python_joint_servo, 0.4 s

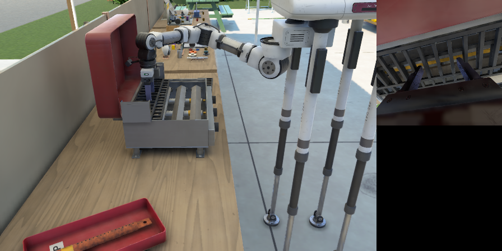R joints 35 106 -86 90 -74 94 56, 773 106 175, 0 0 -100, 0 -100 0, 83. Torso joints 583. Base. Camera 553 1380 674, 4 -89 -45, -100 -4 -3
arm.servo_j([0.615, 1.847, -1.500, 1.568, -1.297, 1.637, 0.972])
arm.gripper.move(0.083)
torso.move(0.583)
base.move(0.000, 0.000, 0.000)

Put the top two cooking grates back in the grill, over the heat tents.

arm.servo_j([0.618, 1.840, -1.506, 1.576, -1.304, 1.628, 0.975])
arm.gripper.move(0.043)
